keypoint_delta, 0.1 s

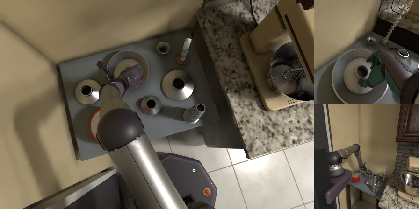R -119 980 322, -21 91 35, 85 0 52, 44, tips 15 6 124, 15 86 125, 6 43 74, -10 40 66, -22 39 60. Base. Camera 1803, 0 98 17, 100 0 0

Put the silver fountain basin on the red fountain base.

R496521505504499504496499499t500500500i499501500m500500500r500500499l501500500 B500500500
